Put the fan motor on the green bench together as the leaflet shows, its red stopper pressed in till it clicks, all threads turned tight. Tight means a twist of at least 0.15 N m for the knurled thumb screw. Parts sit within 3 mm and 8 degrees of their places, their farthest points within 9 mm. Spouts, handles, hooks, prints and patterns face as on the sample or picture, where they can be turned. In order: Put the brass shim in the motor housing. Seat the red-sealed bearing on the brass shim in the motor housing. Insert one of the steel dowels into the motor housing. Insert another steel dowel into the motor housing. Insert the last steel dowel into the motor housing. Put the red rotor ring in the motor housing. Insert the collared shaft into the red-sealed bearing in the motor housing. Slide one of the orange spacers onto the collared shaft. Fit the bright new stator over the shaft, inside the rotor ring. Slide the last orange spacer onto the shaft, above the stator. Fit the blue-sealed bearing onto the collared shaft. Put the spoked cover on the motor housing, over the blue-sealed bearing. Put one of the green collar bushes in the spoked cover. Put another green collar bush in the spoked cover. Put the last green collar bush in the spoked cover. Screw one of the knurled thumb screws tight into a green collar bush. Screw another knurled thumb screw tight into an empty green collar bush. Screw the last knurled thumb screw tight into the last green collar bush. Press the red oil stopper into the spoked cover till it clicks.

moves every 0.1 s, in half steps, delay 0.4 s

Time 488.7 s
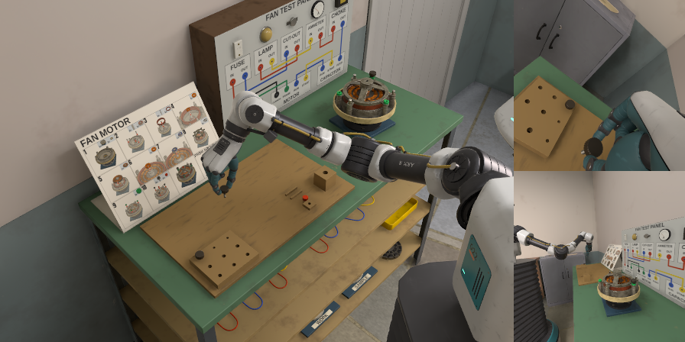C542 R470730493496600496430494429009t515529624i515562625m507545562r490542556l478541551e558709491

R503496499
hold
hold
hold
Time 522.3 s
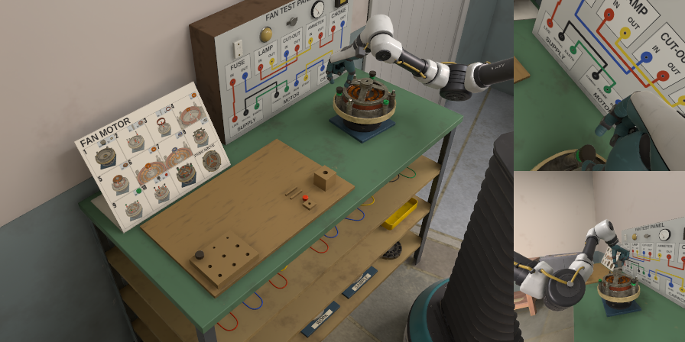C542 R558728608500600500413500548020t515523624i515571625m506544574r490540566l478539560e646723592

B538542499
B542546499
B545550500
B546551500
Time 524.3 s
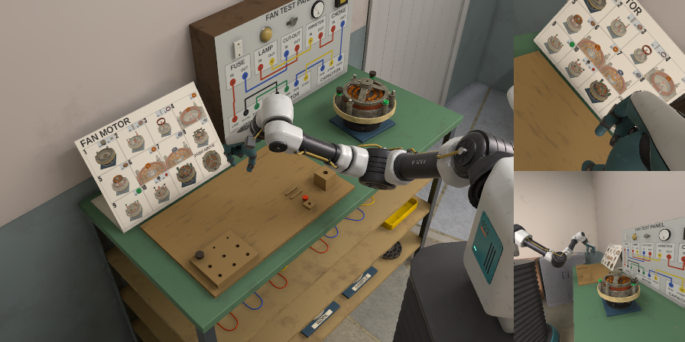C542 R480728509500600500413500549020t515523624i515571625m506544574r490540566l478539560e570723495

hold
hold
hold
hold
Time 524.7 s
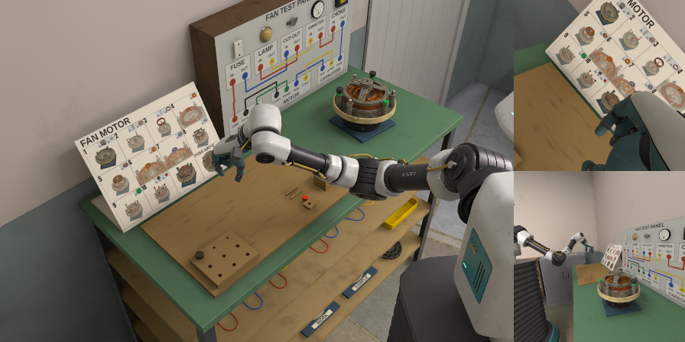C542 R473728501500600500413500549020t515523624i515571625m506544574r490540566l478539560e563722487

hold
hold
hold
hold
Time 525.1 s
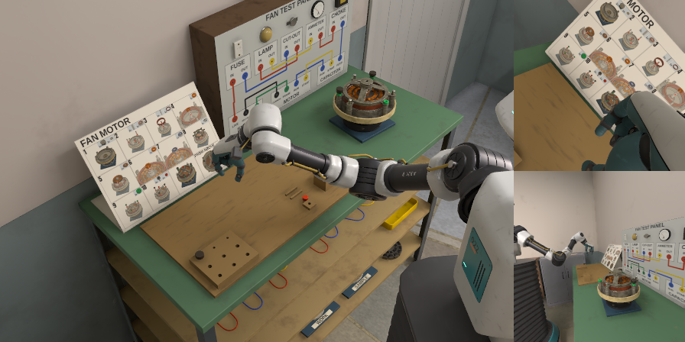C542 R473728502500600500413500549020t515523624i515571625m506544574r490540566l478539560e563723486

R497502489500496500500
R490510478500488500500
R480522460501478503500
R472532446501470503500
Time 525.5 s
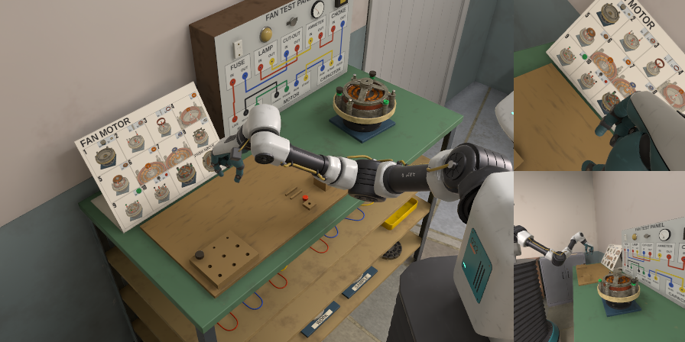C542 R473728501500600500413500549020t515523624i515571625m506544574r490540566l478539560e562723486

R467540435501464503500
R464540433501462503500
R464540433500462504500
R465540434500462504500
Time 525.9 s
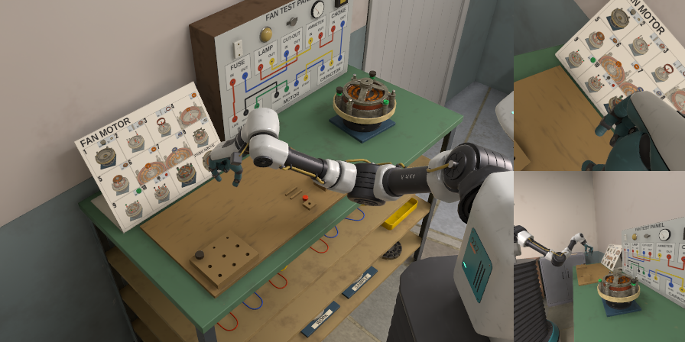C542 R471731497499600500409500542020t515523624i515571625m506544574r490540566l478539560e562725483

R465542434501462503500
R465542434501464503500
R466540432501464503500
R469536439501466503500
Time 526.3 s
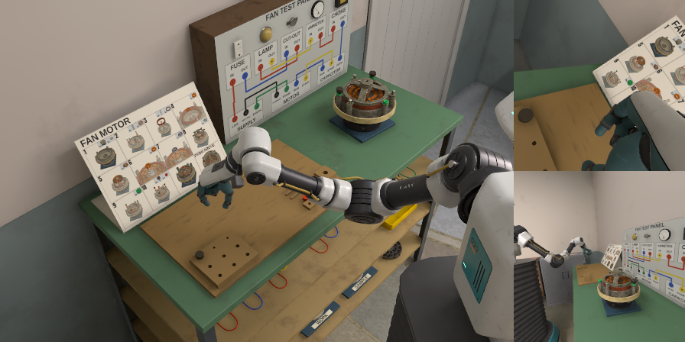C542 R464738486498600500402498520020t515523624i515571625m506544574r490540566l478539560e558730473

R477526453501474503500
R486516470501482503500
R495506485501492503500
hold
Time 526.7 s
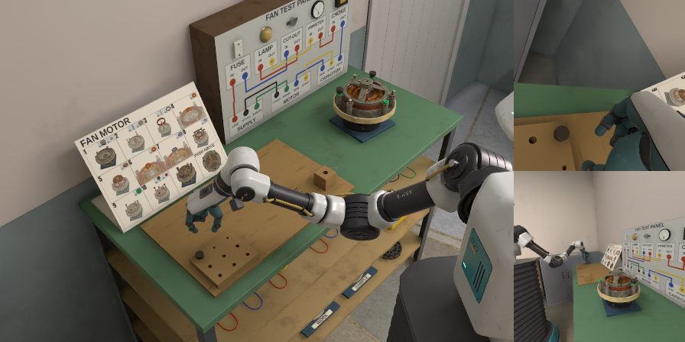C542 R456749471497600499400496491020t515523624i515571625m506544574r490540566l478539560e554733463

hold
hold
hold
R504506498
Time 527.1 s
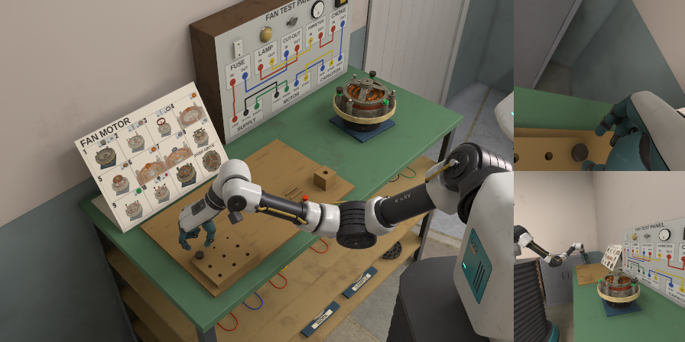C542 R452754464495600499403495477020t515523624i515571625m506544574r490540566l478539560e551733458

R504518498
R504528498
R503528499
R504526498
R504518498
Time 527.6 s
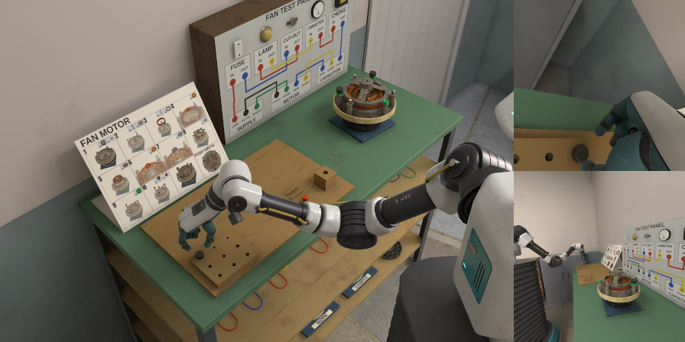C542 R452754464495600499403495477020t515523624i515571625m506544574r490540566l478539560e552733458

R503510499
hold
hold
Rt500505500i500495500
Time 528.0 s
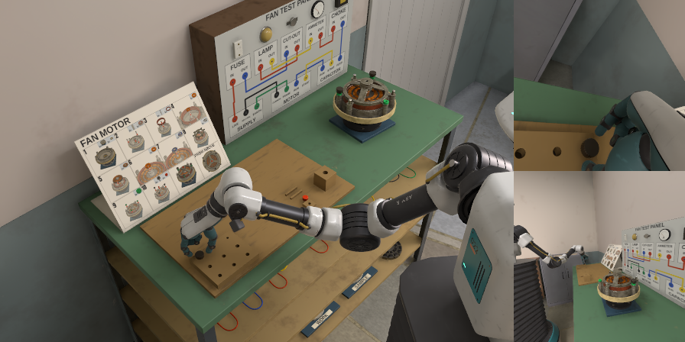C542 R453760464495600499403495477020t515523624i515571625m506544574r490540566l478539560e553735458

hold
Rt500505500i500495500
Rt500505500i500495500
R502496497t500505500i500495500
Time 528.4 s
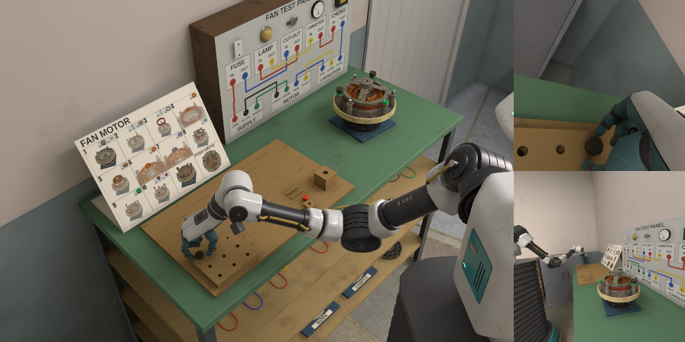C542 R453762464495600499403495477020t515523624i515571625m506544574r490540566l478539560e554735457

Rt500505500i500494500
Rt500503499i500496499
Rt501508497i501491497m500500498r500500498l501500498
Rt501514495i502486495m500500497r500500497
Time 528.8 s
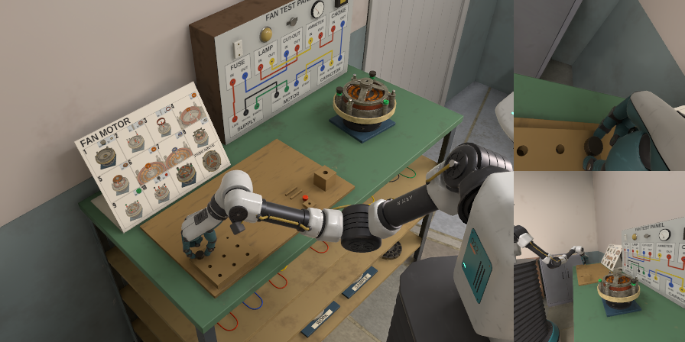C542 R453762464495600499403495477011t515529625i515565626m506544574r490540566l478539560e554735457

Rm500500497r500500497l501501497
Rt501515496i502486496m500500497r500500497
Rm500500497r500500497l501500498
Rm500500497r500500497l500500498
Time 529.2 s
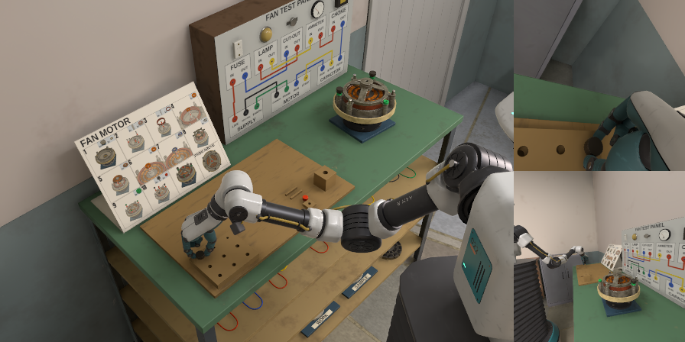C542 R453762464495600499403495477009t515530624i515563625m506544573r490540565l479539558e554735457

Rm500500497r500500497l500500498
hold
Rm500500497r500501497l500501498
R501490498
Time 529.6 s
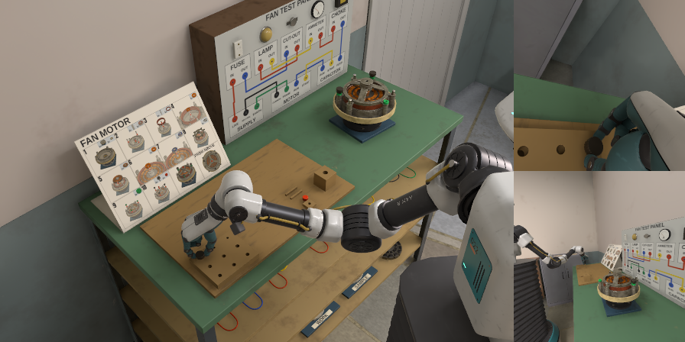C542 R453762464495600499403495477008t515530624i515563626m506544569r490540561l479539556e554735457

R501478498m500500497l500501498
R502462501
R505446503500498500500m500501498r499501499l500501499
R515438521500488500500
R528436546500476500500
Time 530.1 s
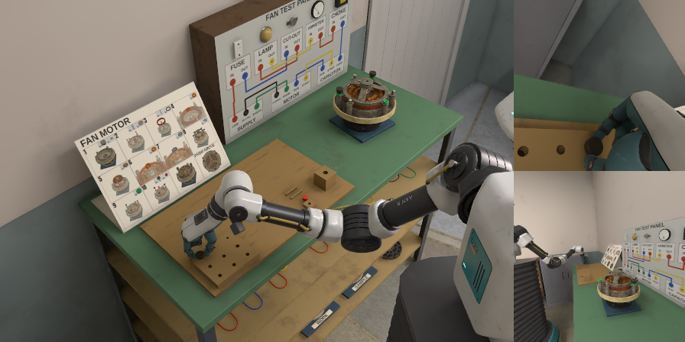C542 R453762464495600499403495477008t515530624i515563626m507544566r490541557l479540553e554735457

R541442567500468500500r500502499
R546444575500462500500
R546444578498462499500
R544444577498462499500
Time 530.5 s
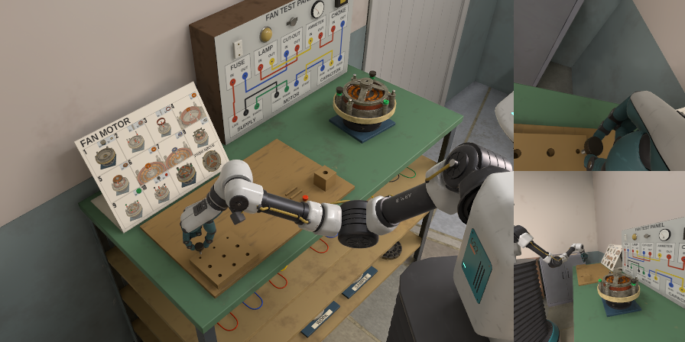C542 R453754465495600499403495476008t515530624i515563626m507545563r490541556l478541551e553733461

R546444575500462500500
R546446575500460500500
R544446574500462500500
R541450567498466499500
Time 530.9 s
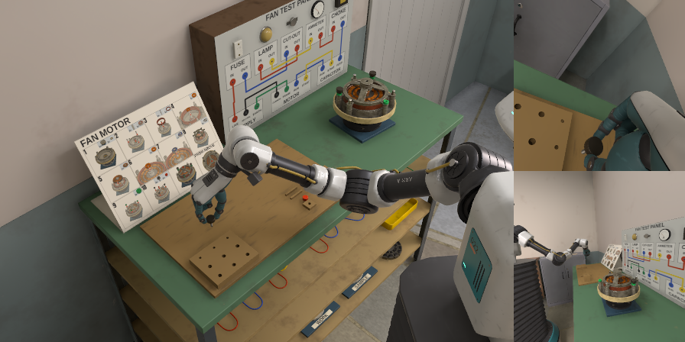C542 R462742480495600498413495452009t515530624i515563626m507545563r490543556l478542551e557723481

R533458553498472499500
R525470536500480500500
R515482518500488500500
R509490505500496500500
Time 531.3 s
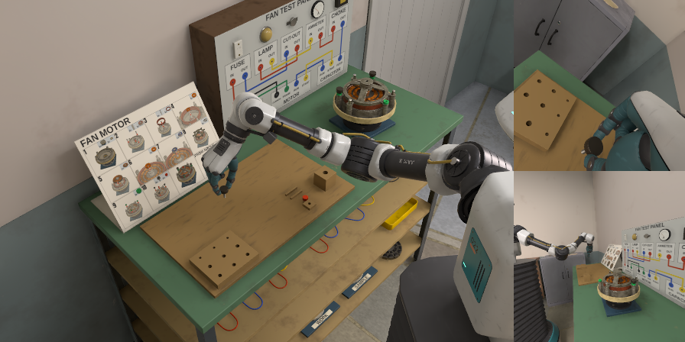C542 R470732496496600497429495430009t515530624i515563626m507545563r490543556l478542551e559710494

hold
hold
hold
hold
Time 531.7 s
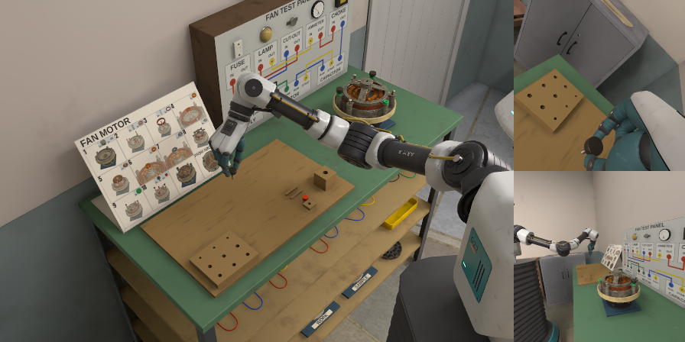C542 R475726505497600496440494420009t515530624i515563626m507545563r490543556l478542551e557703497

hold
R502498497
hold
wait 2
B499499498
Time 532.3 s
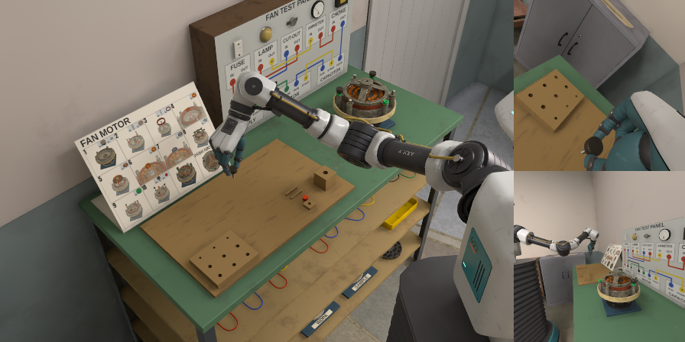C542 R475726505497600496440495420009t515530624i515563626m507545563r490543556l478542551e557703497

B497495493
B493490484
B489484475
B485480468
B481475462
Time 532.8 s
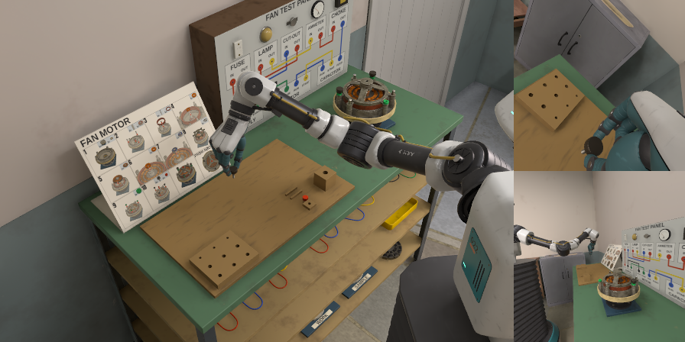C542 R476726506497600496440495420009t515530624i515563626m507545563r490543556l478542551e557703497

B478472456
B476469450
B475467446
B474466445
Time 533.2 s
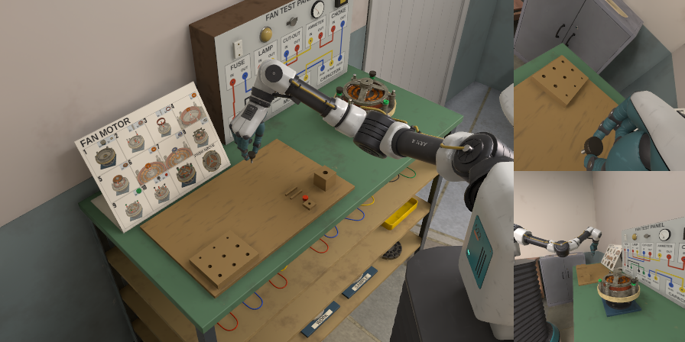C542 R490726524497600496434495425009t515530624i515563626m507545563r490543556l478542551e569703507

B474466445
B474466446
B475467447
B476469450
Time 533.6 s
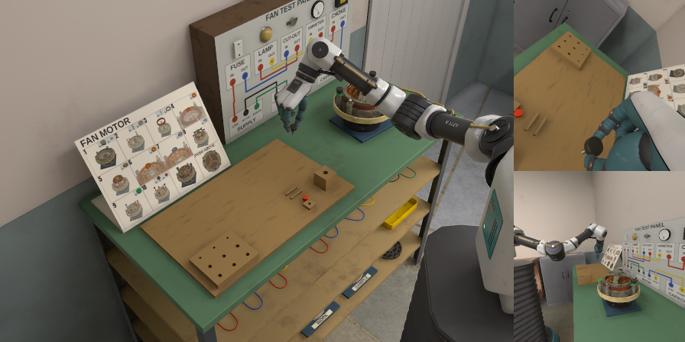C542 R522726553496600496424495436009t515530624i515563626m507545563r490543556l478542551e596703524

R502496497 B478472455
B481475461
B485479467
B489484475
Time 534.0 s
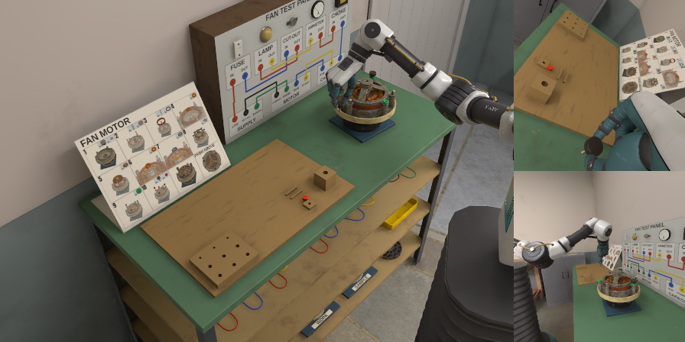C542 R559726579495600497414494449009t515530624i515563626m507545563r490543556l478542551e628703539

B493490484
B496495492
hold
hold
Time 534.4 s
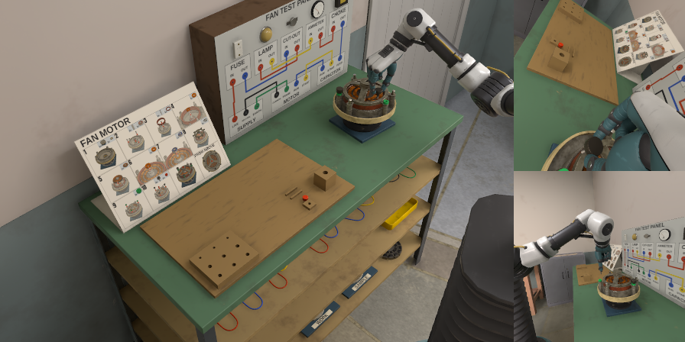C542 R589726594495600498409494459009t515530624i515563626m507545563r490543556l478542551e654703546

hold
hold
hold
hold
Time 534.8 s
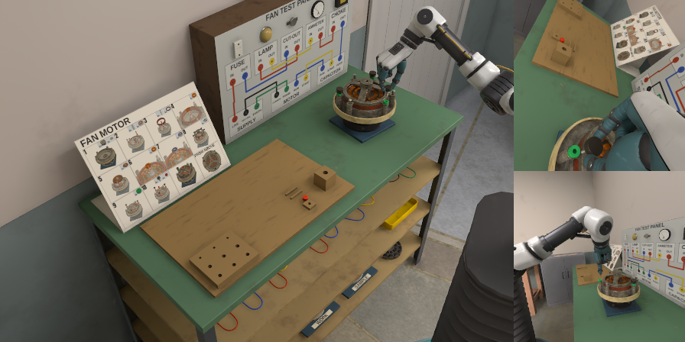C542 R594726596495600498408494461009t515530624i515563626m507545563r490543556l478542551e661703548

hold
hold
R500498496
R501502494
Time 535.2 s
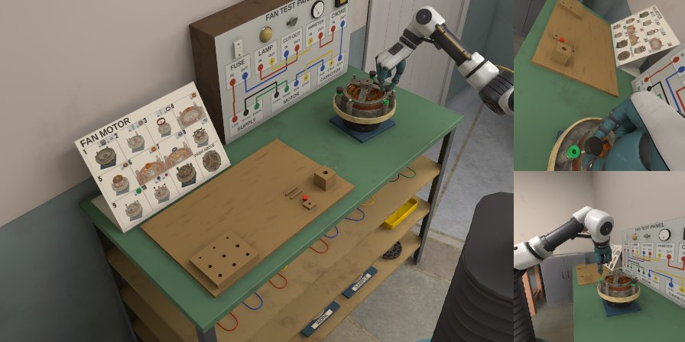C542 R594726596495600498408494461009t515530624i515563626m507545563r490543556l478542551e661703548

R501504491
R501506491499500502500
R501506491
R502506492
R501506494
